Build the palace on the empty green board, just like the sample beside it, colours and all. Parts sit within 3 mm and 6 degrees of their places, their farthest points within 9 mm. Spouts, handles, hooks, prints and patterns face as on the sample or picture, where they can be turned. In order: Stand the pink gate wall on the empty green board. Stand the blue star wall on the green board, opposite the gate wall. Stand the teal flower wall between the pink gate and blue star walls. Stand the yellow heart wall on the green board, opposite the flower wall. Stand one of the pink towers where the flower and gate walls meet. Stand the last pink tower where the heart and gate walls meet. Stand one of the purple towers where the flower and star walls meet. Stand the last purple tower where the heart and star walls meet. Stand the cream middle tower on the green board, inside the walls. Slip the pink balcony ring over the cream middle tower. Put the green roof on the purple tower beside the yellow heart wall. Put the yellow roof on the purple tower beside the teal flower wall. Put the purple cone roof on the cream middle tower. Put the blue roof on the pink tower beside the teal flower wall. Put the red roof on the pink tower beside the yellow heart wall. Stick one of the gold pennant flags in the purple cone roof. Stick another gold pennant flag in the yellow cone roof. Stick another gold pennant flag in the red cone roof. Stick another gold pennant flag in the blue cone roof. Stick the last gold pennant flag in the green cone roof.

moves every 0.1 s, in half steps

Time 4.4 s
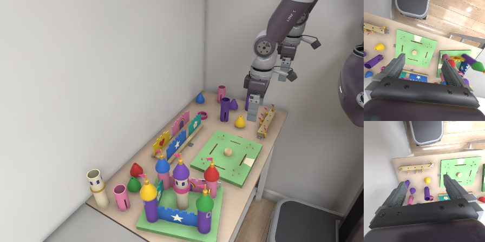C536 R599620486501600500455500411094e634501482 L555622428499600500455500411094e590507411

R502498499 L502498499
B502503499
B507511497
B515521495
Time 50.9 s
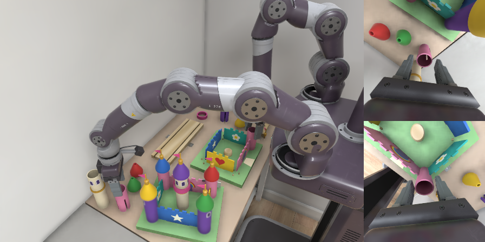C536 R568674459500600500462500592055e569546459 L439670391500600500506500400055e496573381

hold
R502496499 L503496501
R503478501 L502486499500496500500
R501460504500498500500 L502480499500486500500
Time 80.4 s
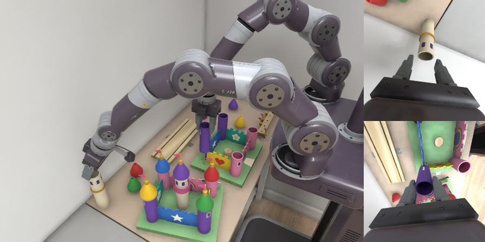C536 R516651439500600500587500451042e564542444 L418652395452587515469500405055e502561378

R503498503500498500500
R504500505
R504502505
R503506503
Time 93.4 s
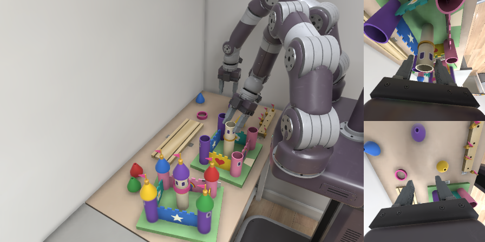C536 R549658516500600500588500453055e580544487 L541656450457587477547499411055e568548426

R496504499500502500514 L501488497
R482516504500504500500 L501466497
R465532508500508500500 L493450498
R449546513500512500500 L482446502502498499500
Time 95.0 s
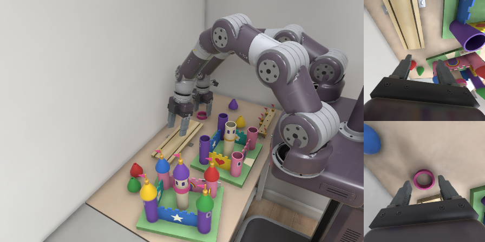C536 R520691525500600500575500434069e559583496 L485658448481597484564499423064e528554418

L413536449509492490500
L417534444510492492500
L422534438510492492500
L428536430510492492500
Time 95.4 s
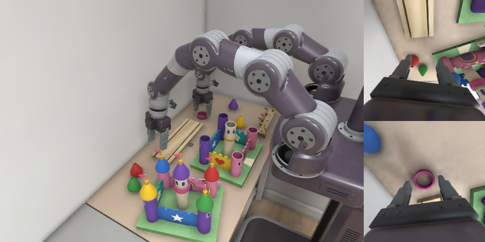C536 R520691525500600500575500434069e559583496 L466666437490599489568499427064e514563411

L433536426510492492500
L436536423510492492500
L443534424510492492500
L452534428509492495500
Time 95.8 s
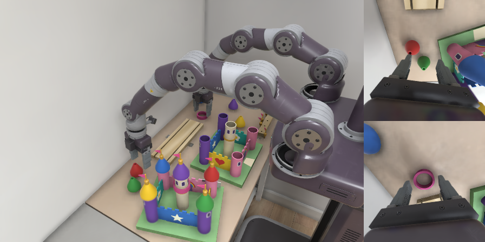C536 R520691525500600500575500434069e559583496 L452673421498600496573499431064e502572400

L462530439505494496500
L478524459503496497500
L488516479
L497506491
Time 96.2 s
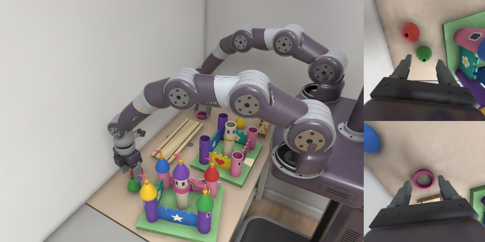C536 R520691525500600500575500434069e559583496 L445679411500600500575499434064e497579393

L501500497501500502500
hold
hold
hold
hold
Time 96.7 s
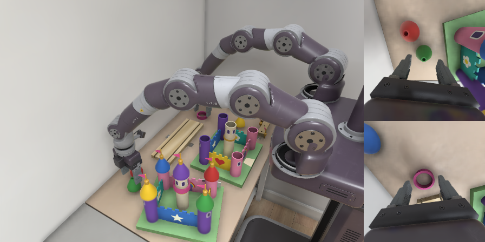C536 R520691525500600500575500434069e559583496 L445679411500600500575500434064e497579393

R503498501 L503496501
hold
hold
hold
R500510500
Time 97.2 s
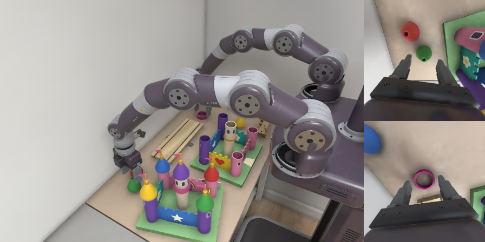C536 R520691526500600500575500434069e559583496 L445679411500600500575500434064e497579393

R500524500
R502524499 L503498501
R502518499
R502508499
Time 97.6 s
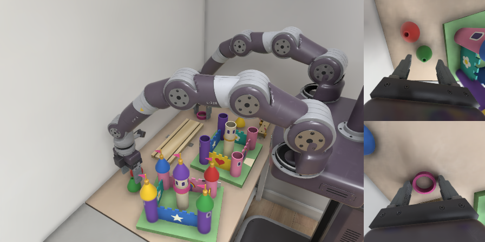C536 R520696526500600500575500434069e559588496 L445679411500600500575500434064e497579393

hold
hold
R502498499500500500483
hold
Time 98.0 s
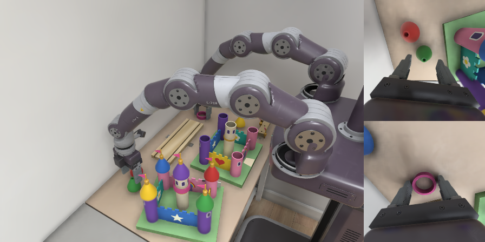C536 R520696526500600500575500434055e559588496 L445679411500600500575500434064e497579393

hold
hold
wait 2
R501474497
R503448495
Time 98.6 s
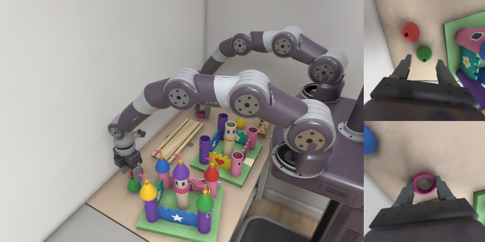C536 R520693526500600500575500434055e559586496 L445679411500600500575500434064e497579393

R506428485
R511420475500500500500
R514420466
R516422454
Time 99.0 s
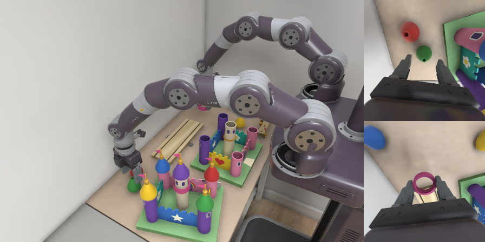C536 R522677520499600501575501434055e561570492 L445679411500600500575500434064e497579393

R518426441
R522430429
R527434419
R529440412
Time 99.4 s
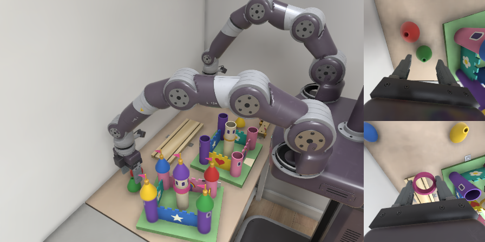C536 R526662504499600501575501434055e566553482 L445679411500600500575500434064e497579393

R531450405
R532456402 L502498499
R534460400
R531462399
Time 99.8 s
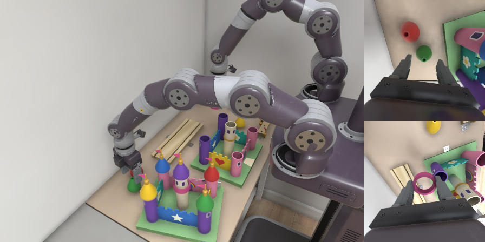C536 R532652483500600501575501434055e572540469 L445679411500600500575500434064e497579393

R533466398
R533466398
R533470398
R532478402
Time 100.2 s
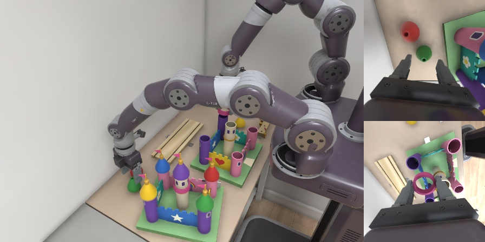C536 R539646461500600502575501434055e579532456 L445679411500600500575500434064e497579393

R528494414
R521508432496500499500
R513520458
R508526480
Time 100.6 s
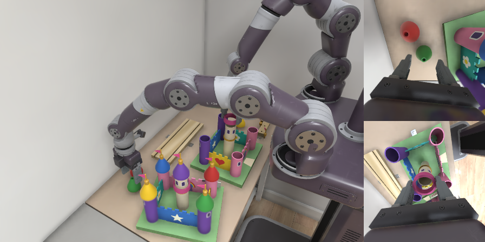C536 R542648449500600500575500434055e581531449 L445679411500600500575500434064e497579393

R504518494
hold
hold
hold
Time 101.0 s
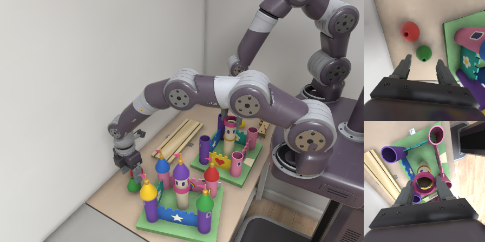C536 R542650449500600500575500434055e579533449 L445679411500600500575500434064e497579393

hold
R503500501
R503504501
R503506501
R503508501
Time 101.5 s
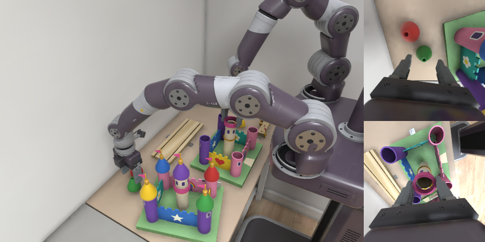C536 R542651449500600500575500434055e579533449 L445679411500600500575500434064e497579393

R504510501
R504510501
R502510499
R502510499
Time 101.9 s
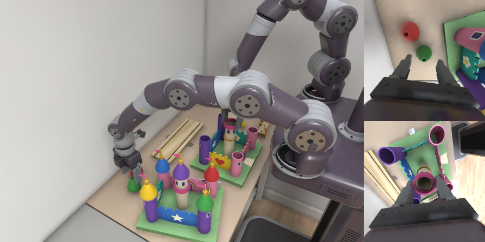C536 R542653449500600500575500434055e577535449 L445679411500600500575500434064e497579393

R502510499
R503510501
R503510501
R503510501
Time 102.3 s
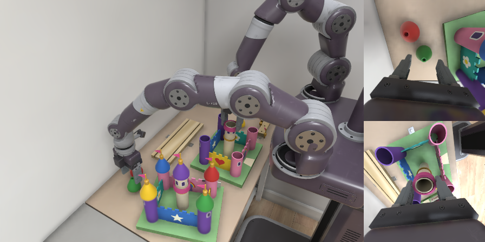C536 R542656449500600500575500434055e575536449 L445679411500600500575500434064e497579393

R502510499
R502510499
R503510501
R503510501
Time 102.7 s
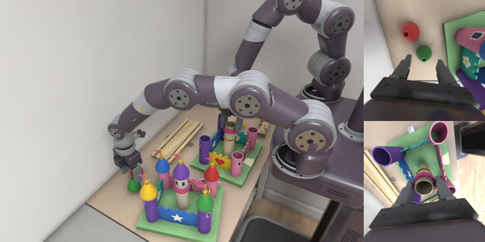C536 R542658449500600500575500434055e574538449 L445679411500600500575500434064e497579393

R503510501
R502508499
R502508499
R502510499
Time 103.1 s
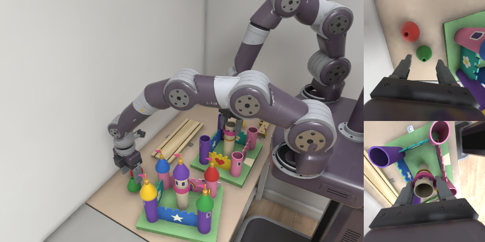C536 R542661449500600500575500434055e572540449 L445679411500600500575500434064e497579393

R503510501
R503510501
R503510501
R502510499
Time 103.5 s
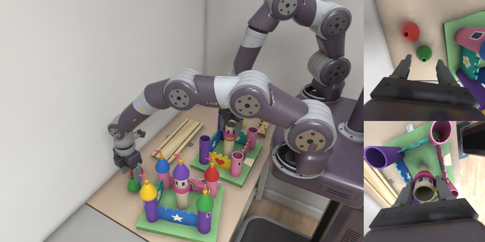C536 R542663449500600500575500434055e570541449 L445679411500600500575500434064e497579393

R502510499
R503510501
R503510501
R502508499
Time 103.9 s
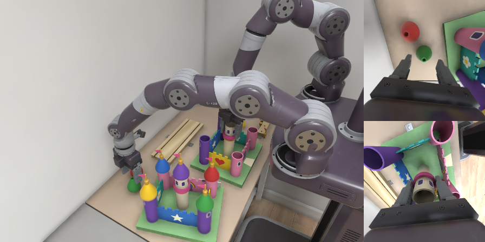C536 R542666449500600500575500434055e569543449 L445679411500600500575500434064e497579393

R502508499
hold
R503498501
hold
hold
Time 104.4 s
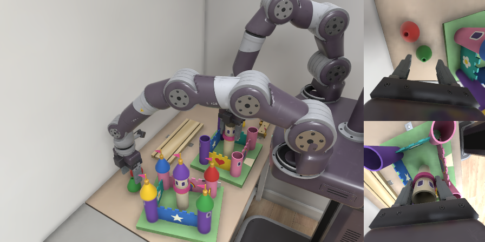C536 R542667449500600500575500434055e568544449 L445679411500600500575500434064e497579393

hold
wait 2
L503520501
L503542501
L504556499
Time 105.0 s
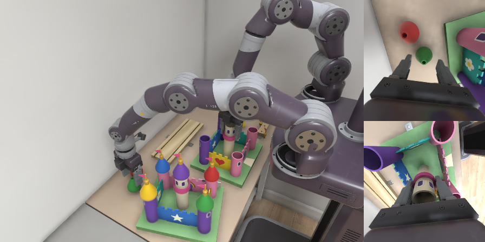C536 R542667449500600500575500434055e568544449 L445684411500600500575500434064e497583393

L502556499
L502546499
L503528501
L503512501
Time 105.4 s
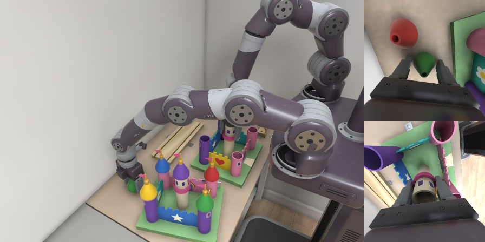C536 R542667449500600500575500434055e568544449 L445694411500600500575500434064e496592394

hold
hold
R503500501500500500513 L502496499500500500483
hold
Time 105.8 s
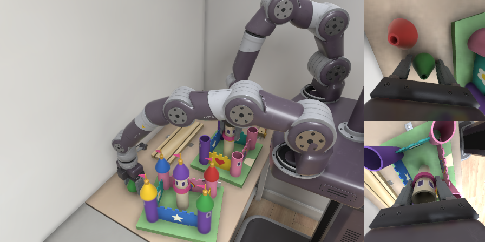C536 R542667449500600500575500434055e568544449 L445695411500600500575500434053e496593394

R502498499
hold
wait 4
R504500501
hold
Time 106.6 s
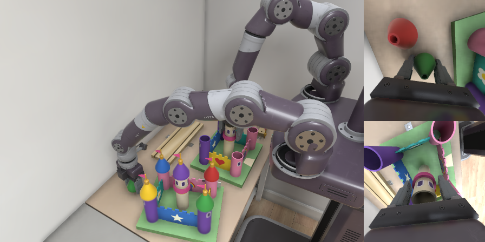C536 R542667449500600500575500434068e568544449 L445695411500600500575500434052e496593394

hold
R503498501
hold
R503494501 L503494501
R503476501 L503474501
R503452503 L503450501
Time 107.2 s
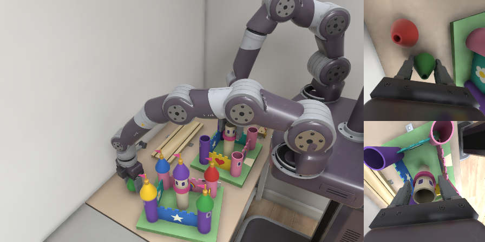C536 R542663449500600500575500434068e570542449 L445691411500600500575500434052e496591394

R506432506501502502500 L507432508
R511424513500504500500 L513422521
R515434526500508500500 L524430545
R517452538500510500496 L533446567
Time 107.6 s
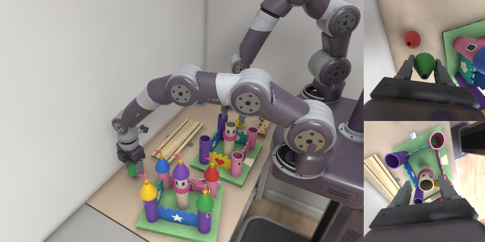C536 R544649453499600500572501431066e580532451 L448677418500600500575500434052e499578396

R521476550499512498500 L544458580
R524496559501516497500 L554464585500500500500
R533518571502520499500 L564466582
R538534582502522499500 L571464573
